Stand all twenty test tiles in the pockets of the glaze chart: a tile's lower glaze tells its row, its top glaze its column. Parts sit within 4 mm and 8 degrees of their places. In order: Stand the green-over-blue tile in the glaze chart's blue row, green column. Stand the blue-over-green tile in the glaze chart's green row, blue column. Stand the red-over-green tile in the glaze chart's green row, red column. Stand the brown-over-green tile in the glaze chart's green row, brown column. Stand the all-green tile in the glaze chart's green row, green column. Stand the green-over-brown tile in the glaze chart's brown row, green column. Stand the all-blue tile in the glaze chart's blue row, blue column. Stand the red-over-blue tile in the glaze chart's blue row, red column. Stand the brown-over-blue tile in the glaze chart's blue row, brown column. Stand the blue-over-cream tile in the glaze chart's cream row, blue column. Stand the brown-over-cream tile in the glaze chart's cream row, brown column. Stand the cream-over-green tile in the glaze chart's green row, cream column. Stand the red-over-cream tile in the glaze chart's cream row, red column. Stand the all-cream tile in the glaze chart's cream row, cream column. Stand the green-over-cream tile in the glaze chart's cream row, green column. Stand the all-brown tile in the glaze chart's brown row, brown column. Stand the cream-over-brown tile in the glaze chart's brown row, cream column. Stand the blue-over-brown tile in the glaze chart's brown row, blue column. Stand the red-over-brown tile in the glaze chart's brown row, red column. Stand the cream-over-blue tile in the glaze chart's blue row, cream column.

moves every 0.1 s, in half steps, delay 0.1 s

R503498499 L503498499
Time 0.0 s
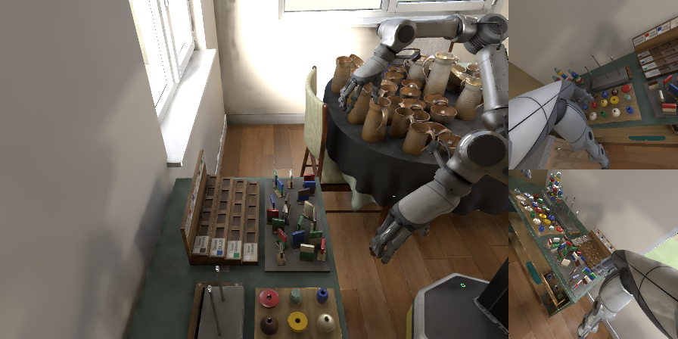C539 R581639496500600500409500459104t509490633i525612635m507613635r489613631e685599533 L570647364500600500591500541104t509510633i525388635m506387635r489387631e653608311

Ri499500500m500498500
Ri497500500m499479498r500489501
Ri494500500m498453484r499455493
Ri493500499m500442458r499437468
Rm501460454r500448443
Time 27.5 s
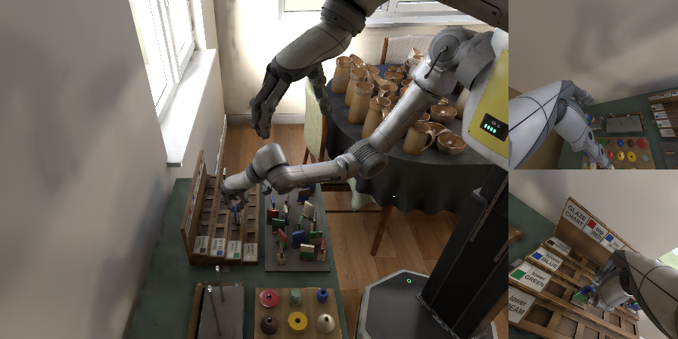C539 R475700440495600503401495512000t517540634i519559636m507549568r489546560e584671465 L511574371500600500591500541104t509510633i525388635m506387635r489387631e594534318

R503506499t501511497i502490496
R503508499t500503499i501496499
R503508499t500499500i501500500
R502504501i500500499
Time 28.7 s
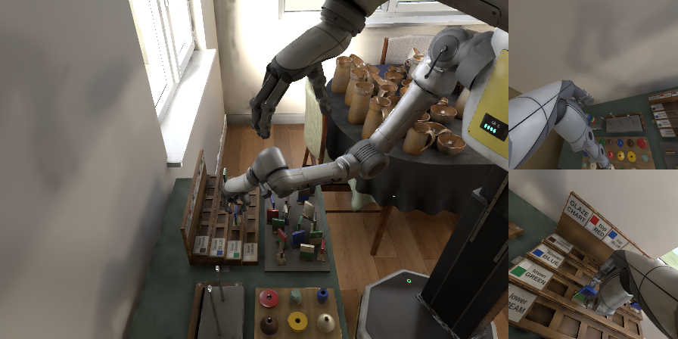C539 R475703440495600503401495512009t516532634i517567635m507548573r489544566e584671465 L511574371500600500591500541104t509510633i525388635m506387635r489387631e594534318

R503476499t500501500m499500502r500500503
R506462496m500500502
R514446494500496500500m500500502
R528444483500486500500m500500502
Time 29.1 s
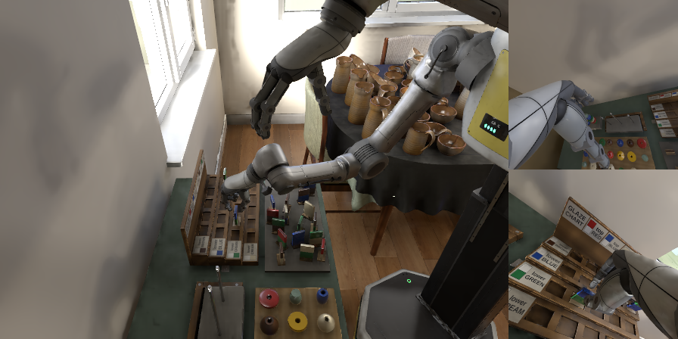C539 R475699440495600503401495512008t516534634i517567635m507547577r489543571e583671464 L511574371500600500591500541104t509510633i525388635m506387635r489387631e594534318

R552462470498474499500m500500502
R574484456498464499500
R587500449498456499500
R590506446498454499500
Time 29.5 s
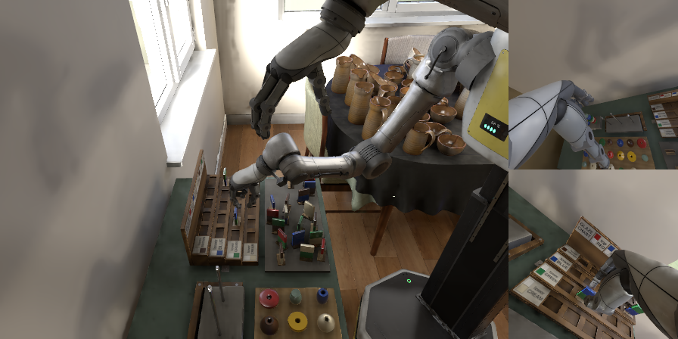C539 R485691434495600502400495495008t516534634i517567635m507547580r489543571e588673467 L511574371500600500591500541104t509510633i525388635m506387635r489387631e594534318

R591510444497454496500e544514532
R588512447497456496500
R578516453497460496500
R560520462496470498500
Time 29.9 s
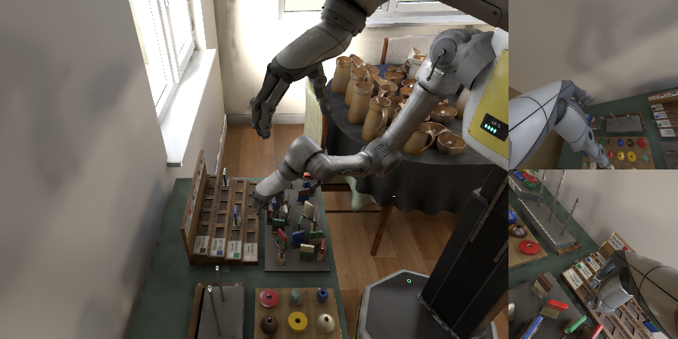C539 R503693423495600500407495463008t516534634i517567635m507547580r489543571e599677473 L511574371500600500591500541104t509510633i525388635m506387635r489387631e594534318

R538522476496482498500
R519520487499490497500
R509510495
hold
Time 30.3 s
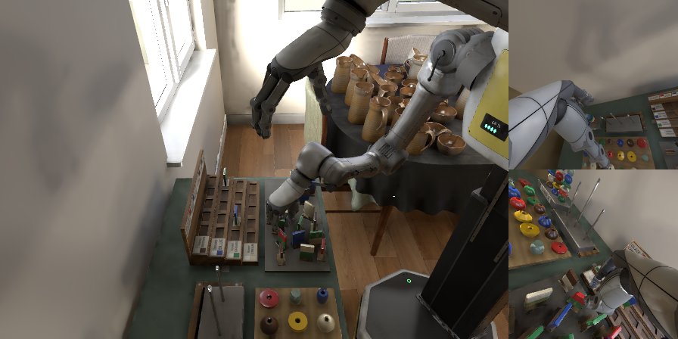C539 R512697418496600498414496449008t516534634i517567635m507547580r489543571e604678476 L511574371500600500591500541104t509510633i525388635m506387635r489387631e593534318

hold
hold
R502508501499500502500
R502518501t500501500i500498500
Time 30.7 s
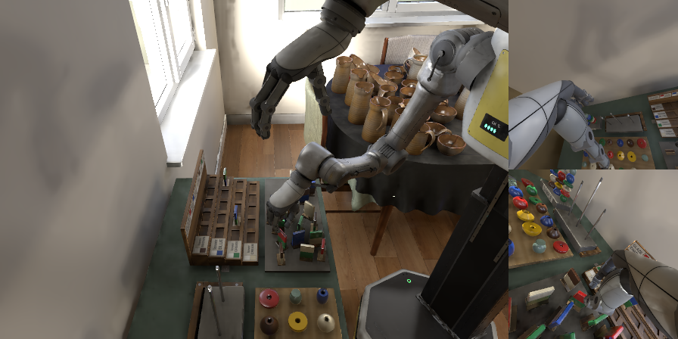C539 R512698418497600498414496449008t516534634i517567635m507547580r489543571e604678476 L511574371500600500591500541104t509510633i525388635m506387635r489387631e593534318

R504526502t501504500i501495500
R504528502
R503524499t501504500i501495500
R503518499t500504500i500495500
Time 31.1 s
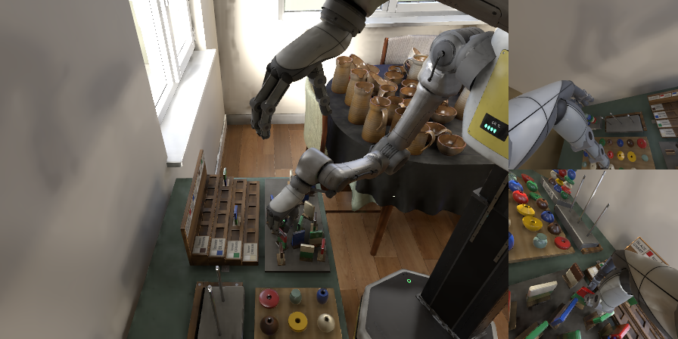C539 R512704418496600497414496449002t516537634i518563636m507548580r489543571e606678477 L511574371500600500591500541104t509510633i525388635m506387635r489387631e594534318

R503510499i500495500
R503506499t500500499i500498500
Rt500505498i501493497m500499499r500500499
Rt501511496i502488495m500500496r500500497
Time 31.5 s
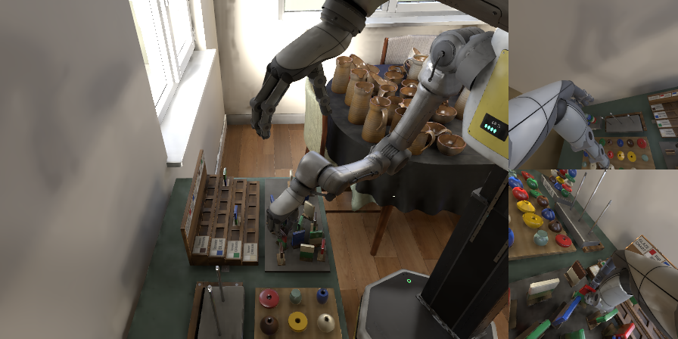C539 R512706418496600497414495449000t517538634i517560636m507547580r489543571e607678477 L511574371500600500591500541104t509510633i525388635m506387635r489387631e594534318

Rt501514495i502486494
Rt501514496m500500497r500500497
R501496498t501514496m500500497r500500497
R497486501500504500500t501513496m500500497r500500497
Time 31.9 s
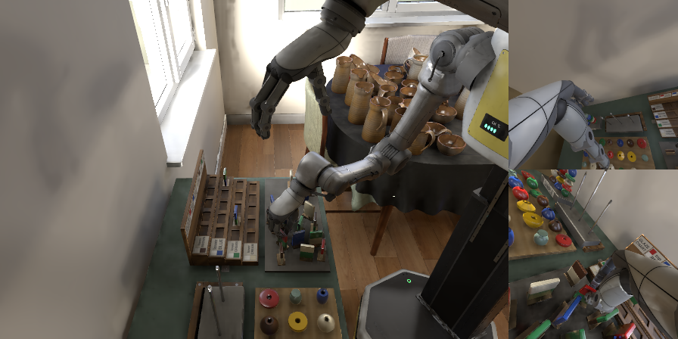C539 R512706418496600497414495449000t517540634i518559635m507547576r489543567e607678477 L511574371500600500591500541104t509510633i525388635m506387635r489387631e593534318

R488476503500510500500t501513496m500500497r500500497
R468470507500522500500t501513496m500500497r500501497e461492494
R444470511500536500500t501513496m500500497r500501497e445488485
R421474517501548498500t501513496m500500497e438486459
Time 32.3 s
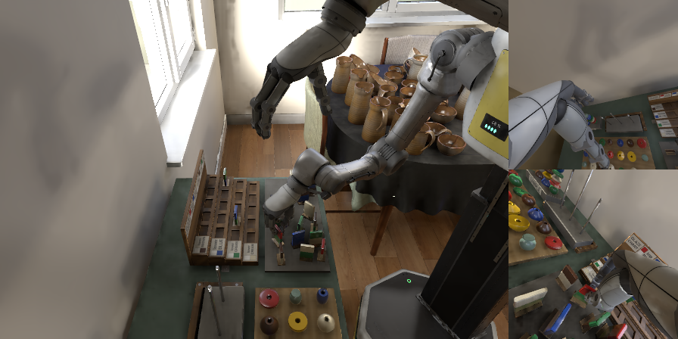C539 R507702419496600498409495459000t517540634i518559635m507548572r489544563e604678476 L511574371500600500591500541104t509510633i525388635m506387635r489387631e594534318

R406482519501556498500t500513495m500500497r500501498e423478456
R400484519500554500500t500513495m500501497e415472459
R401484521502546501500t500513495r500501499e421468457
R418488518502528501500t500513496r500502499e433470468
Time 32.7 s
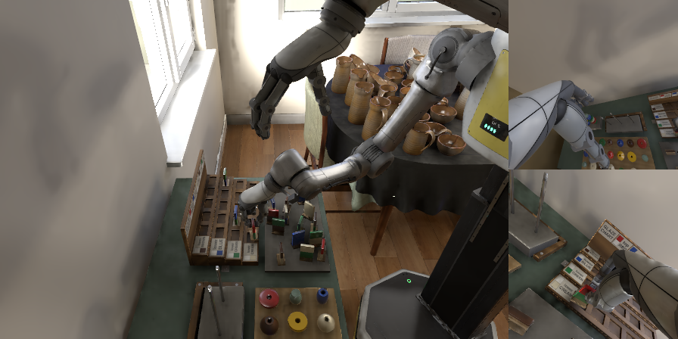C539 R487698423497600498400497495000t517540634i518559635m507548568r489545561e589673468 L511574371500600500591500541104t509510633i525388635m506387635r489387631e593534318

R440492513t500513496
R464500510t500513496
R482506505t500513496
Rt500513496
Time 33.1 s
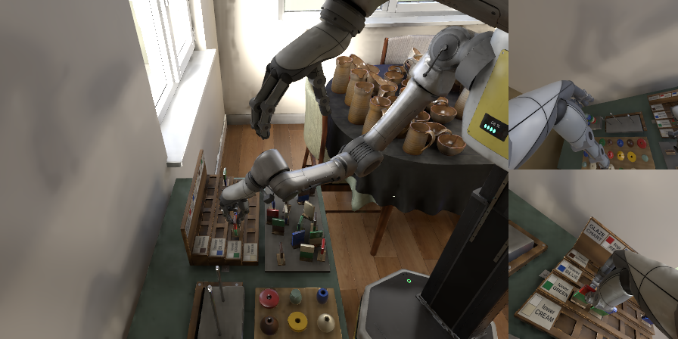C539 R475698426497600499400497503000t517540634i518559635m507549568r489547560e579669464 L511574371500600500591500541104t509510633i525388635m506387635r489387631e594534318

Rt500513496
Rt500513495
R503498499t500513495
Rt500513495
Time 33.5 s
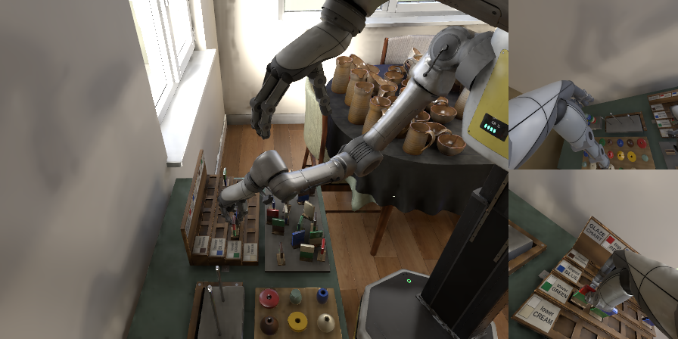C539 R475699426497600500400497503000t517540634i518559635m507549568r489547560e578668464 L511574371500600500591500541104t509510633i525388635m506387635r489387631e594534318

Rt500513496
R503498499500502500500t500513496
R504500497498504499500t500513496
R504502495t500513496
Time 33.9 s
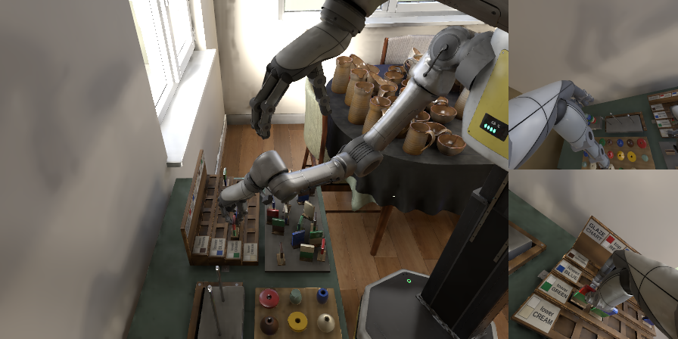C539 R474699426497600499400497504000t517540634i518559635m507549568r489547560e579668464 L511574371500600500591500541104t509510633i525388635m506387635r489387631e594534318

R504506497t500513496
R503506499t500513496
R503506499t500513495
R503508499t500507498i501493498
